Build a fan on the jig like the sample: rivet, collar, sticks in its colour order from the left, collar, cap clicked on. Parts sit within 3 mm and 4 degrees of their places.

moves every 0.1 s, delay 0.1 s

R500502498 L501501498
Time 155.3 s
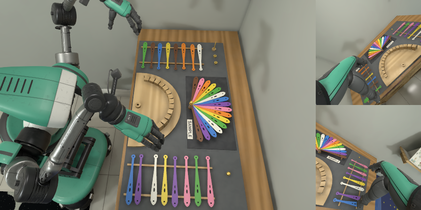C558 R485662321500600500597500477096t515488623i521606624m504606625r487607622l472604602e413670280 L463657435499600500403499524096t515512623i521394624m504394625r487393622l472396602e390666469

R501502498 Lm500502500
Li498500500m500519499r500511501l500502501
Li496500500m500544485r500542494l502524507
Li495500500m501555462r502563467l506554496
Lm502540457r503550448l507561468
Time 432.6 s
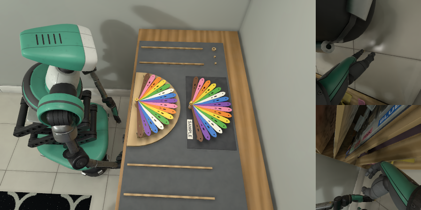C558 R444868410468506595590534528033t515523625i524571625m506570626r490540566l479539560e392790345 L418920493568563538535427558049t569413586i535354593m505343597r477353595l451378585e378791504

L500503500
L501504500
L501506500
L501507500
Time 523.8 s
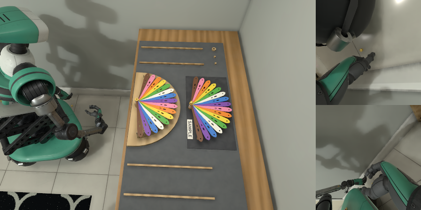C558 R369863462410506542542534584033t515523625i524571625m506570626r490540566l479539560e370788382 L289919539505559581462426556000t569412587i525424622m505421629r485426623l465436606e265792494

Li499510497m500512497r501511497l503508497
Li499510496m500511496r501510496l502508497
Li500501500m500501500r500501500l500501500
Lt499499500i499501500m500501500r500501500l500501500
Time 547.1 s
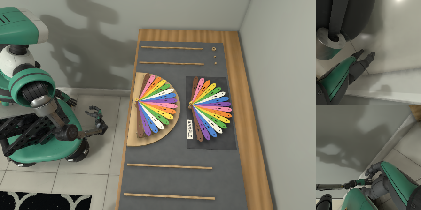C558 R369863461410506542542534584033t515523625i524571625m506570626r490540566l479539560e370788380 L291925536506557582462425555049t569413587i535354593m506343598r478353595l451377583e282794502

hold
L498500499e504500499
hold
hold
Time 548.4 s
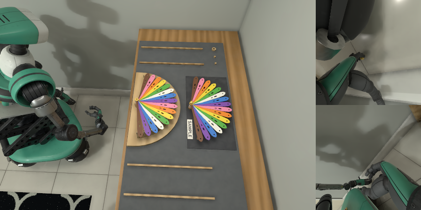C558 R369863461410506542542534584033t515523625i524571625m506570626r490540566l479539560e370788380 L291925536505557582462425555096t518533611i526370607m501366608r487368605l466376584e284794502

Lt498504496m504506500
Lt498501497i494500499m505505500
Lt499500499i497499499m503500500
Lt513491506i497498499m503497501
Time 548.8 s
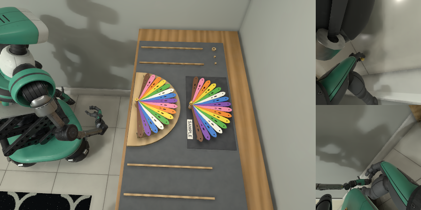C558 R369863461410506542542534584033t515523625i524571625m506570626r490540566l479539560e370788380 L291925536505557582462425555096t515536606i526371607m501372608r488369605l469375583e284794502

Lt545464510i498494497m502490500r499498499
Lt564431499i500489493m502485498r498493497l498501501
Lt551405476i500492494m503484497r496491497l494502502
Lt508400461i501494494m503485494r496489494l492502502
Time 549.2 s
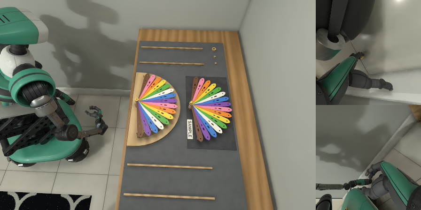C558 R369863461410506542542534584033t515523625i524571625m506570626r490540566l479539560e370788380 L291925536505557582462425555096t582471608i527360601m502354606r485362602l466376584e284794502

Lt477426467i500497497m502491494
Lt474462482i500498498m502498498
Lt485490498i499517513m501506506r500501501
Lt496508511i497561520m500547523r501523517l500507506
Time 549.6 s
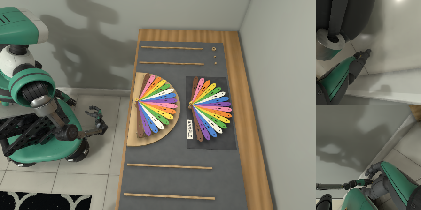C558 R369863461410506542542534584033t515523625i524571625m506570626r490540566l479539560e370788380 L291925536505557582462425555028t562399574i527361602m504350606r483355598l461377585e284794502

Lt493520520i494593491m500596504r504576519l505542520
Lt482529523i495577452m501601457r507602481l514578501
Lt475525517i496537449m502559438r506576444l516574465
Lt482515507r503531448l505542454
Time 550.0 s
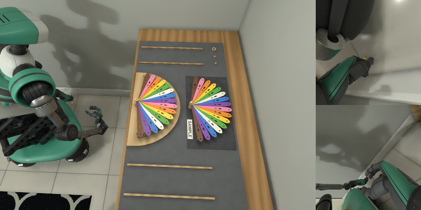C558 R369863461410506542542534584033t515523625i524571625m506570626r490540566l479539560e370788380 L291925536505557582462425555000t544426600i520458572m505460579r490460587l472455588e284794502

Lt492506502i500500492l505507467
Lt498504500m500500496r500500494l504499491
Lt499503502m500500498r500499495l501499495
Lt499502501
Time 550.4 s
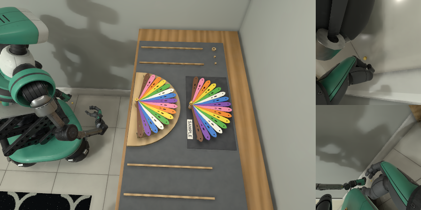C558 R369863461410506542542534584033t515523625i524571625m506570626r490540566l479539560e370788380 L291925536505557582462425555000t535433602i520458564m506460565r490463561l478463556e284794502

Lt499501500
Lt501501499
Lt499500499
hold
Lt499500500
hold
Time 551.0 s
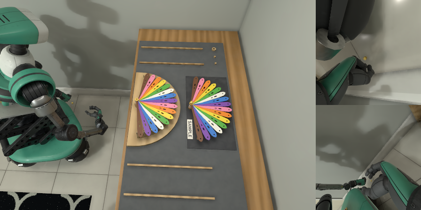C558 R369863461410506542542534584033t515523625i524571625m506570626r490540566l479539560e370788380 L291925536505557582462425555000t535435602i520458564m506460564r490463559l478462554e284794502

Lt503498500i500502509m500501504
Lt516487494i502485543m499498530r500503513l501501504
Lt523476486i506438554m499460560r498483550l498497529
Lt518469477i510405526m499401542r493431559l488466549
Lt505472475i504415489m499392504r493397526l482425534
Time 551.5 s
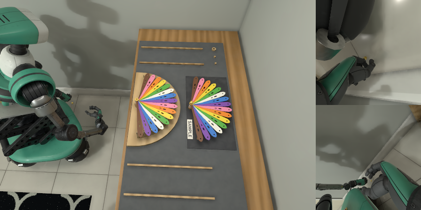C558 R369863461410506542542534584033t515523625i524571625m506570626r490540566l479539560e370788380 L291925536505557582462425555000t559413590i526402621m505419626r488445611l476459586e284794502

Lt497483484r495416493l485423504
Lt496493494i498487489m500479487l492453485
Lt499499499i499504503m500497497r500491493l500485489
Lt503503502i498526514m500516510r501504503l501500499
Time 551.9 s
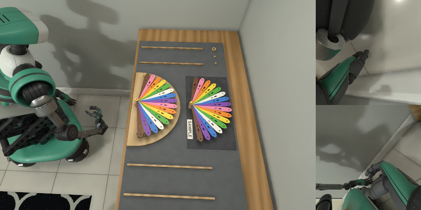C558 R369863461410506542542534584033t515523625i524571625m506570626r490540566l479539560e370788380 L291925536505557582462425555026t557397574i526360600m504351607r483362604l461383591e284794502

Lt504504504i497545511m500542513r502529511l503515507
Lt506506505i498547501m501551504r503548506l505533507
Lt506505502i499532493m501544495r503545497l505538499
Lt502503501i499515494m500524493r502529490l504530493
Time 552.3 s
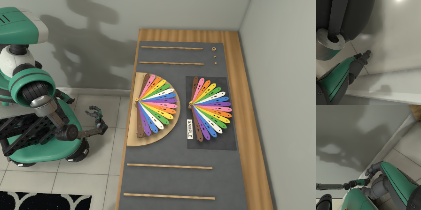C558 R369863461410506542542534584033t515523625i524571625m506570626r490540566l479539560e370788380 L291925536505557582462425555000t562402579i524414608m505405615r486409612l466415598e284794502

Lt502502501m500511497l502516493
Li500502499m500504499
Li500507497m500508496r500508497l501507497
Li500513492m500515492r500514493l501511494
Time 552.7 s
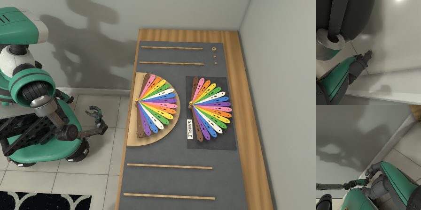C558 R369863461410506542542534584033t515523625i524571625m506570626r490540566l479539560e370788380 L291925536505557582462425555000t564404580i523421605m505418610r487423605l469432590e284794502

Li499512493m500514492r500514492l501511493
Li500511492m500513491r501512491l501509492
Li500510491m500510490r501510490l501507492
Li500509490m500509489r500509490l501506491
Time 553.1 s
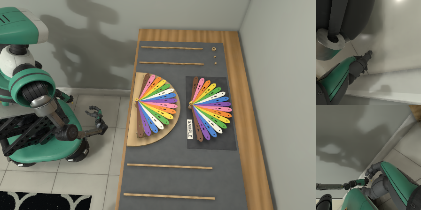C558 R369863461410506542542534584033t515523625i524571625m506570626r490540566l479539560e370788380 L291925536505557582462425555000t564404580i523437594m505436598r488440593l470446580e284794502

Li500507490m500508489r500507489l501505491
Li500506490m500507489r500506489l500504491
Li500506490m500507488r500506489l500504491
Li500506489m500506488r500506488l500504491
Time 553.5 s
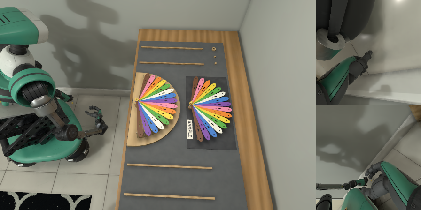C558 R369863461410506542542534584033t515523625i524571625m506570626r490540566l479539560e370788380 L291925536505557582462425555000t564404580i522446580m505446583r488449578l471452568e284794502

Li500505489m500506488r500505488l500504491
Li500500499m500500499r500500499l500500499
Li500500501m500500501r500500501l500500501
Lt498499500i500500501m500500501r500500501l500500501
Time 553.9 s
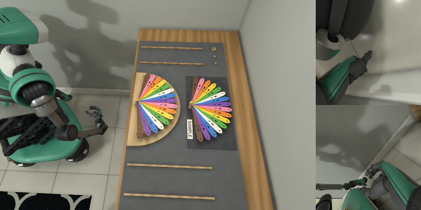C558 R369863461410506542542534584033t515523625i524571625m506570626r490540566l479539560e370788380 L291925536505557582462425555000t564404580i523449574m505449576r488453572l471454563e284794502

Lt497499499i500500499m500500499r501500500l500500501
Lt497499499r500500499l500499500
Lt496498499l500499500
Lt495497499m500500499
Lt495498499i500500499r500500499
Lm500500499l500500499
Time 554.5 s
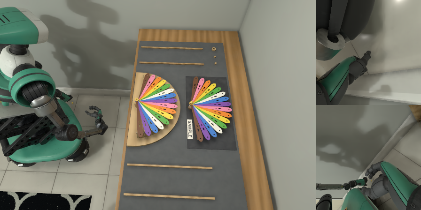C558 R369863461410506542542534584033t515523625i524571625m506570626r490540566l479539560e370788380 L291925536505557582462425555000t558401579i523449573m505449575r488453570l471453563e284794502

Lt498499499i500500499m500500499r500500499
Lt498499500i500500499m500500499r500500499
Li500500499m500500499r500500499
Lt499500500i500500499m500500499r500500499
Li500500499m500500499r500500499
Li500500499m500500499r500500499
Li500500499m500500499r500500499
Li500500499m500500499r500500499
Li500500499m500500499r500500499
Li500500499m500500499r500500499
Li500500499m500500499r500500499
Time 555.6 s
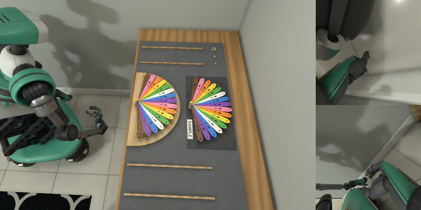C558 R369863461410506542542534584033t515523625i524571625m506570626r490540566l479539560e370788380 L291925536505557582462425555000t554400578i523449568m505449571r488453566l471453562e284794502

Li500500499m500500499r500500499
Li500500499m500500499r500500499
Li500500499m500500499r500500499
L499500500500500501500i500500499m500500499r500500499e487499502
L497497504i500500499m500500499r500500499e472498504
L495493512501500503500i500500499m500500499r500500499e462496502
L494488519502500504500i500500499m500500499r500500499e465495496
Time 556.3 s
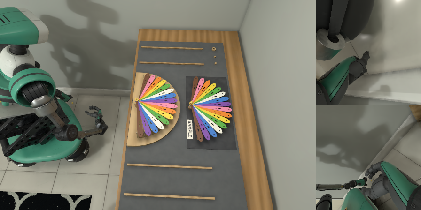C558 R369863461410506542542534584033t515523625i524571625m506570626r490540566l479539560e370788380 L290924537505557582463425555000t554400578i523449567m505449569r488453565l471453562e275793503

L495489518501500504500i500500499m500500499r500500499e476497489
L494490515501500503500i500500499m500500499r500500499e486498487
L495491514502500502500i500500499m500500499r500500499e490498493
L495492512502501502500i500500499m500500499r500500499e488497503
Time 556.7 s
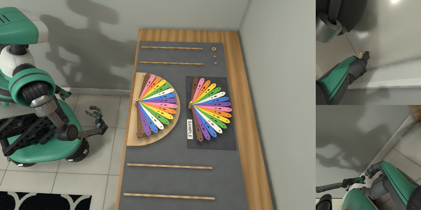C558 R369863461410506542542534584033t515523625i524571625m506570626r490540566l479539560e370788381 L287920544501556583466422553000t554400578i523449566m505449568r488453564l471453562e268792499

L496494509501501503500i500500499m500500499e489497509
L496496507i500500499m500500499r500500499e491497509
L498497504i500500499m500500499e495498506
Li500500499m500500499r500500499
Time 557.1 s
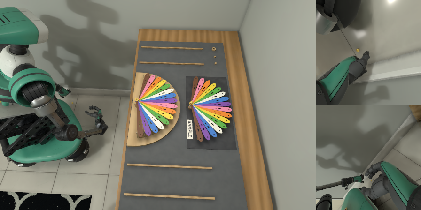C558 R369863461410506542542534584033t515523625i524571625m506570626r490540566l479539560e370788380 L286918548500555583469421552000t554400578i523449565m505449567r488453563l471453562e264791502

Lm500500499r500500499
Li500500499m500500499
Lr500500499
Lt501501501i499504509m500502503
Lt506504503i499494537m500501528r501504513l500501504
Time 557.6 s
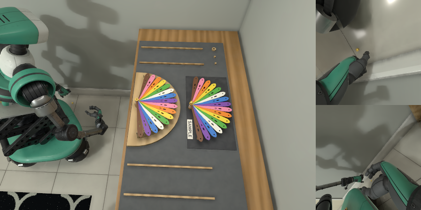C558 R369863461410506542542534584033t515523625i524571625m506570626r490540566l479539560e370788380 L286918548500555584469421552000t554400578i522451566m505450566r488453561l471453562e264791502

Lt511508505i503457553m500471555r500492543l500497523
Lt514509505i511410526m501419546r496450556l494470539
Lt508507505i512412491m501395502r489401522l483433524
Lt504505504m500424476r490413492l481431499
